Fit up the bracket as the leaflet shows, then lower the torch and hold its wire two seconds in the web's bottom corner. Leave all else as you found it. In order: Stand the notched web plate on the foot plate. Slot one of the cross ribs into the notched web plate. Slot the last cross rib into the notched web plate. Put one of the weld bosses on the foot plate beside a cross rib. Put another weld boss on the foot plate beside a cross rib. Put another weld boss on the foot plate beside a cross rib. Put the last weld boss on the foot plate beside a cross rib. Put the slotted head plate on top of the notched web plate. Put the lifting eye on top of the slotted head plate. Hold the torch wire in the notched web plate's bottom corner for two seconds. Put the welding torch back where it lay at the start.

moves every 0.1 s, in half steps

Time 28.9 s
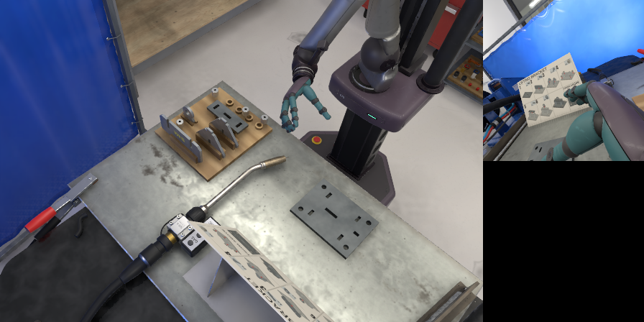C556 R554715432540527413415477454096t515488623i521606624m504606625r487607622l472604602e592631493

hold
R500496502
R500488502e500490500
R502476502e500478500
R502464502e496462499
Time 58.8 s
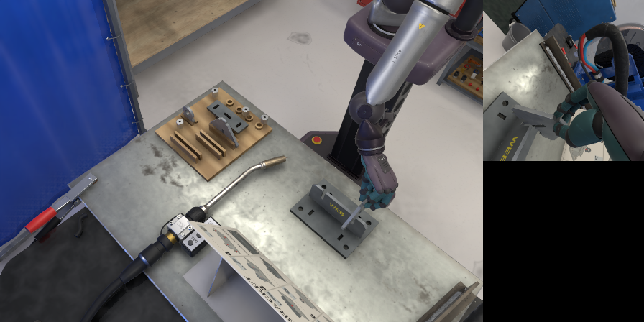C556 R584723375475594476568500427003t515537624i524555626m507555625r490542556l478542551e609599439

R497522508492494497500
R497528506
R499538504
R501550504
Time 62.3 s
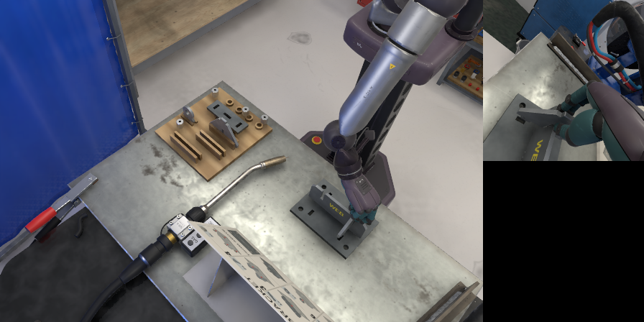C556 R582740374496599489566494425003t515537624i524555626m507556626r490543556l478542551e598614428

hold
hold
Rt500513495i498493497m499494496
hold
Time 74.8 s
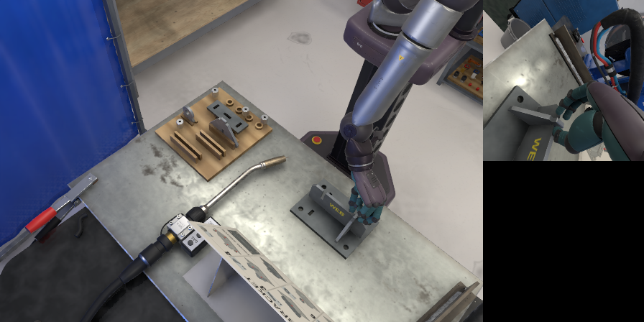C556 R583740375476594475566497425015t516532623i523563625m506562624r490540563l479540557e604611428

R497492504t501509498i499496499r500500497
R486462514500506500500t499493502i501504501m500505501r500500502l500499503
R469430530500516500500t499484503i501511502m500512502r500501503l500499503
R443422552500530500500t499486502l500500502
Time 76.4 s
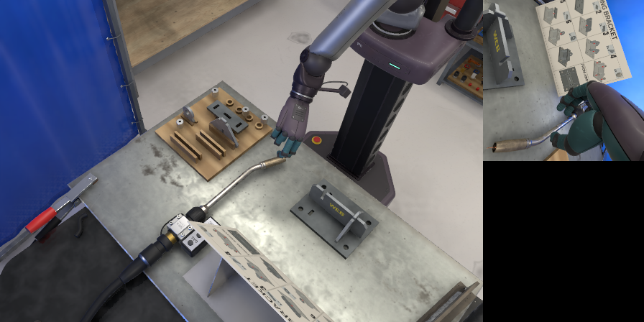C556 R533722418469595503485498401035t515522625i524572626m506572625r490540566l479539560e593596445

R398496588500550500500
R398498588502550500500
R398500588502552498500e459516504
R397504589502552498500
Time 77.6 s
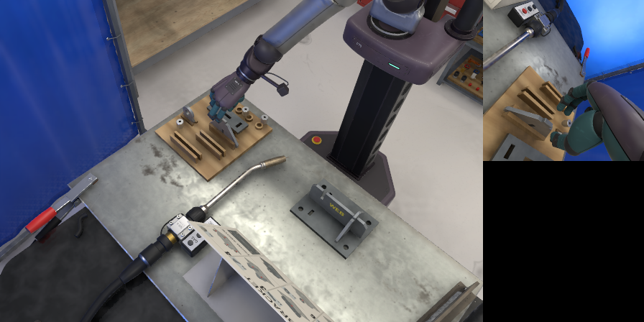C556 R496730450479595522428500431035t515522625i524572626m506572625r490540566l479539560e572607446

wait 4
R502500500
hold
hold
R502498500
hold
hold
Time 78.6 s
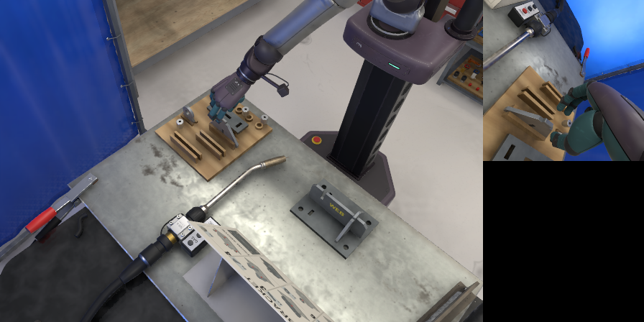C556 R496730450479595522428500431035t515522625i524572626m506572625r490540566l479539560e572608445

R502522502t500506500i500494500m500495500
R502542502
R500552502t500506500i500494500m500495500
R500546500t500505500i500494500m500495500e486548470
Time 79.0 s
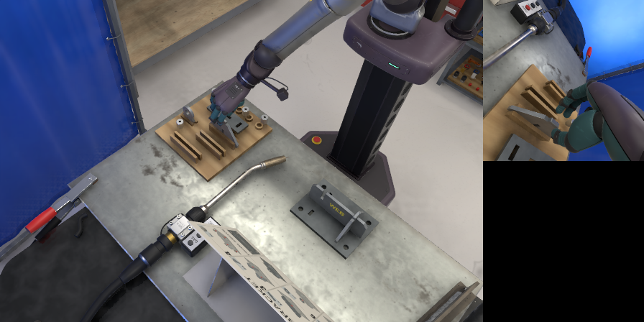C556 R496735450479595522428500430024t515528625i524566626m506567625r490540566l479539560e570612442

R502530502t500505500i500494500m500495500e491534480
R502516502t500505500i500493500m500495500e496522487
Rt500505500i500493500m500495500e497510495
Rt500505499i500493499m500495500
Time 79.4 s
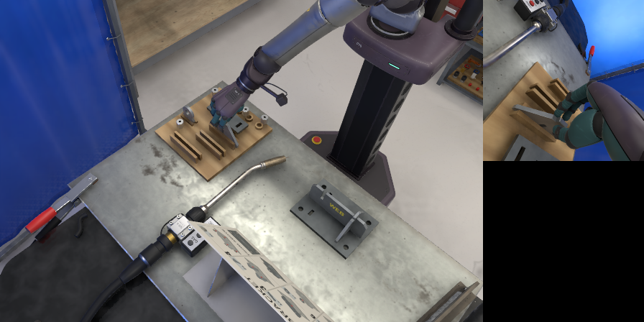C556 R496739450479595522428500430010t515534625i524558626m506561625r490540566l479539560e569616440

Rt500505499i500493499m500495500
R502500502t500501500i499498500m500495500
Rm500495500
Ri499499499m500495500
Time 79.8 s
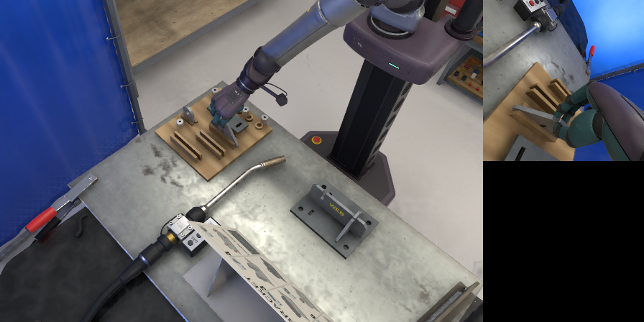C556 R496739450479595522428500431006t515534625i524555626m506555626r490540566l479539560e569616440

Rt500505498i500496498m500499499
Rt501511497i499494498m500498498r500500498l500500498
Rt501515495i498492498m499496497r500500497
Rm499495497l501500497
Ri498492497m499494497r500500497
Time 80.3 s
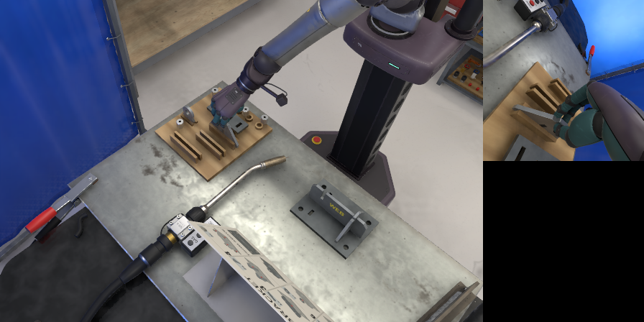C556 R496739450479595522428500431003t515536624i524554626m506554625r491540563l479539557e569616440

Rr500500497l501501497
hold
Rr499500497l500500498
R500492502l500500498
R500480502r500501497l500500498
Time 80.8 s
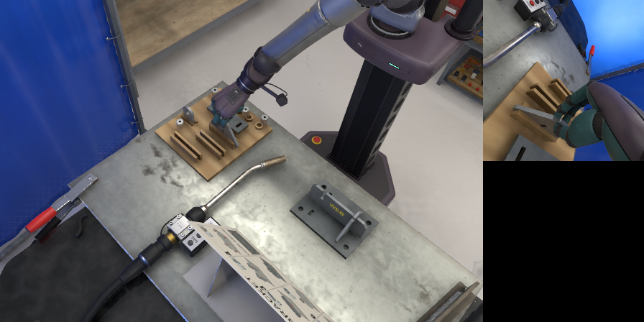C556 R496739450479595522428500431003t515536624i524554626m506554625r490540560l479540554e569616440

R500462502
R502442502r500501498l500501498
R502438502
hold
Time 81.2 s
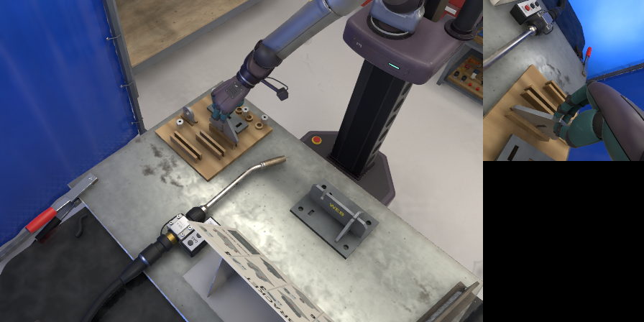C556 R496732450479595522428500431003t515536624i524554626m506554625r490541557l478541551e571610444

Rr500501499l500501499
R502492500
hold
hold
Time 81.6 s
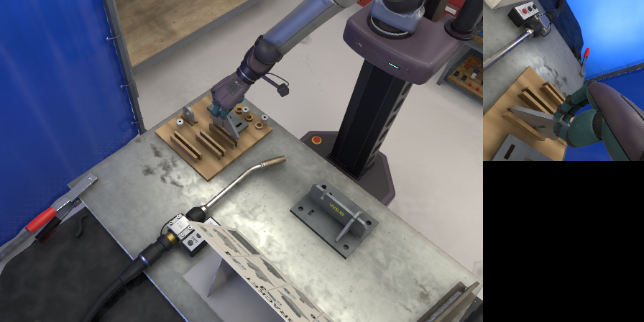C556 R496730450479595522428500431003t515536624i524554626m506554625r490542556l478542551e572607445

R513472492498492500500
R527450480498482500500e528456527
R548438463498468500500e542444533
R566446451500460500500e546448529
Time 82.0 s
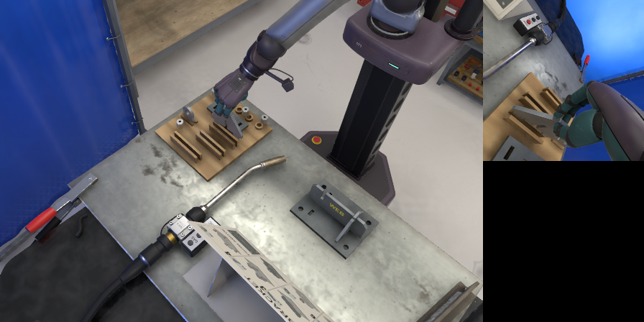C556 R499725447477595520434500425003t515536624i524554626m506554625r490542556l478542551e575602448

R577458443500452500500
R582468440500450500500
R582472440500450500500
R582476440500450500500
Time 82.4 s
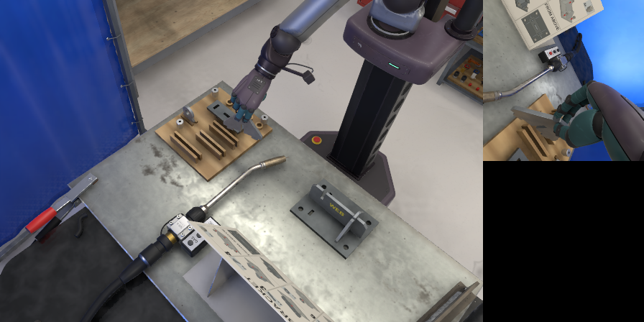C556 R509719438473595514453500412003t515536624i524554626m506554625r490542556l478542551e582595452

R582480440500448500500
R582482440498448500500
R582486442498448500500
R580486441498450500500e526488504
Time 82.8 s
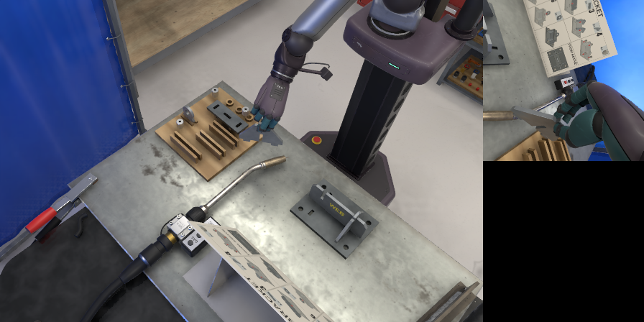C556 R524716427470595505483499401003t515536624i524554626m506554625r490542556l478542551e587591455

R582488442500450500500
R580490441500450500500
R582492440498448500500
R580494441498448500500
